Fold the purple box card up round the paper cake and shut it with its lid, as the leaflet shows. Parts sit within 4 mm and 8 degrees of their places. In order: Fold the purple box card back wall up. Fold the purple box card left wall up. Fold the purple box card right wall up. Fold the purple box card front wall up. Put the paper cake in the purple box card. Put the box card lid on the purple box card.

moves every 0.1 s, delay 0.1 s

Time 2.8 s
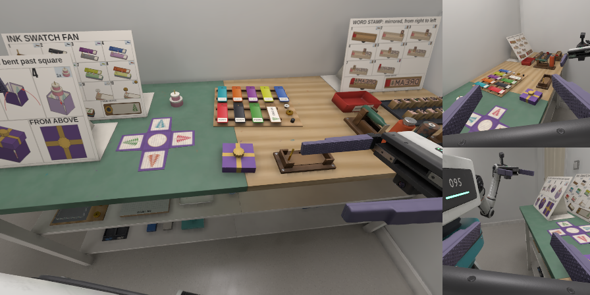C547 R536555288401511498501524597128e609591228 L426530299581516556558493419128e380587231

hold
R500497500 L500497500
R500490500e500491500 L500490500e499490500
R500482500e500482500 L500482500e500482500
R500477500e500477501 L500477499e499477501
R500476500e501478502 L500476500e498477502
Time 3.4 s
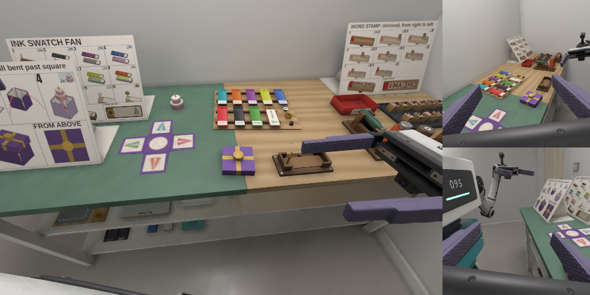C547 R536554288401511498501524597128e609592229 L426529299581516556558493419128e380588231

R500477500e501479501 L500478500e499478501
R500482500e499481498 L500483500e502482498
R500490500e498486496 L500490500e505488497
hold
hold
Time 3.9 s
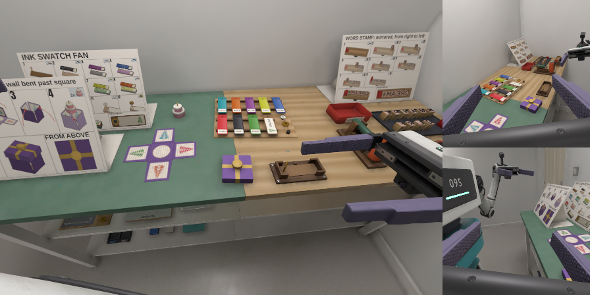C547 R536555288401511498501524597128e609592228 L426530299581516556558493419128e380588231

hold
hold
hold
B501500504
B503500514
B505500528
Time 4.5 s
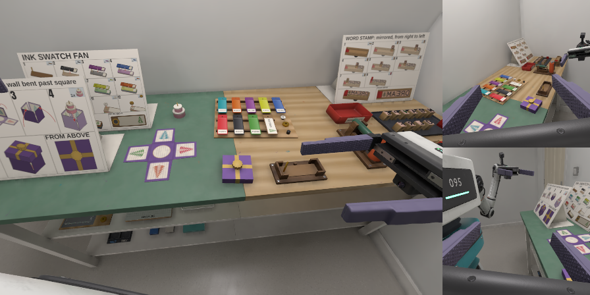C547 R536555288401511498501524597128e609592228 L426530299581516556558493419128e380587231

B508500542
R499500500 B510501553
R499500501 L499500500 B512501562
B513501569
B513501573
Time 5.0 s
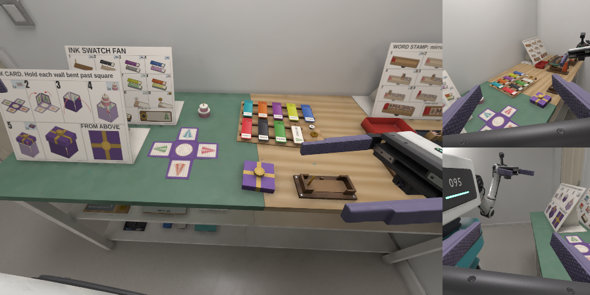C547 R536555288401511498501524597128e609592228 L426530298581516556558493419128e380587230

R500500500 B514501573
L500500499 B514501572
B513500567
B511500560
B509501550
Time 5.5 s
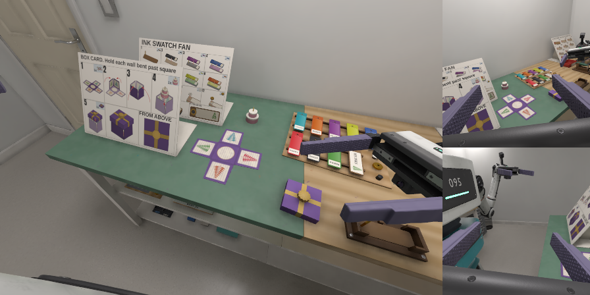C547 R535555288401511498501524597128e609591228 L426530298581516556558493419128e381588230

B507501539
L500500501 B505500526
R501500499 B502500512
R502500499 L502500500
L501500500
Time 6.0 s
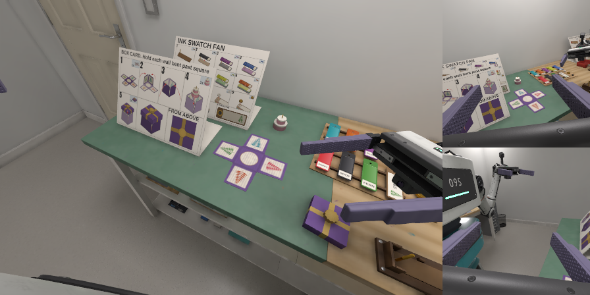C547 R536555288401511498501524597128e609591228 L426530298581516556558493419128e380587230

hold
hold
hold
R498497507499501497500 L504506503498501499500
R496494516498502492496 L509513508496502498500
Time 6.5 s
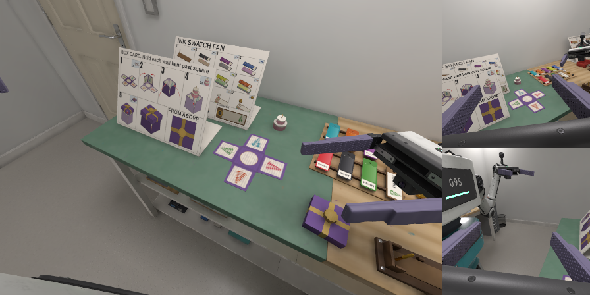C547 R536555288401511498501524597128e609591228 L426530299581516556558493419128e380588231

R493491529496502486500 L514523515494504497500
R491490540495503481494 L520530520492505496496
R490491547495504478500 L525534523490506496500
R490494549495505476494 L528534524489507496494
R492499549495505475500 L531531524488508496500
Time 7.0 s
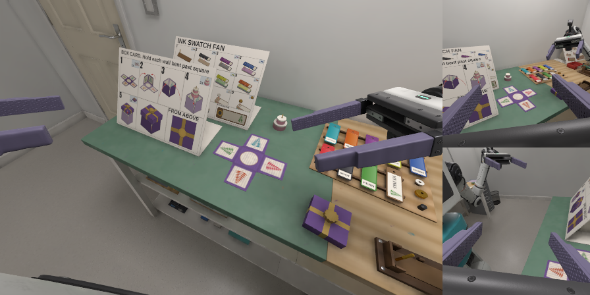C547 R532551305408538500512529595122e613575252 L436543307586518547550479416128e383590229

R493505549495504474497 L535528523488507496500
R494512548496503473500 L539522521488507497500
R495519546496502473497e470450537 L542517520488508498495
R497527544497501474500e470451529 L546510518488507500500
R501533542499500474497e464461525 L548503515489506501500
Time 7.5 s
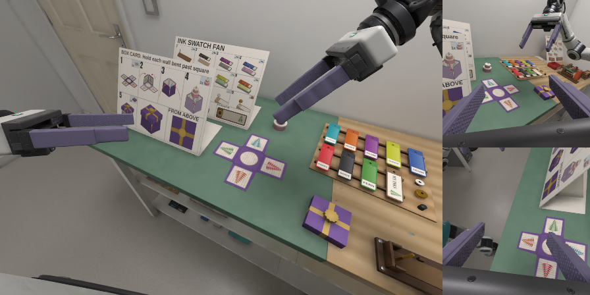C547 R528555331436577498531528591113e600548279 L456557319594520528534457417117e379586240

R503538538501500475500e462474521 L548497511490506502500
R504541534501499477496e461485517 L546493508491505503495
R507544531503498479500 L545489505493503505500
R508546529504498480496 L546486502494501507497
R511548527506498481500 L547487500495500510500e521483554
